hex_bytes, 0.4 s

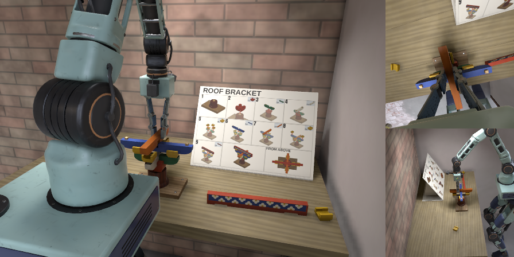R -112 331 870, -2 100 -1, 97 1 -24, 19. Base. Camera 524, 0 35 94, 100 0 0

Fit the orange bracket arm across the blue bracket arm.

8028088B57F68207FFEBE800800800
